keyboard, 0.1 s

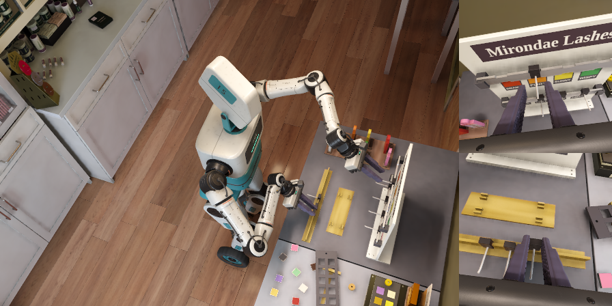R 146 1813 834, 60 76 -23, -37 1 -93, 21. L 404 1547 851, 68 69 -27, -38 1 -93, 33. Base. Camera 1897, -11 83 54, 99 13 0

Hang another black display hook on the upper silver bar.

R> d7 r12 s4 x6 L> a13 f8 w9
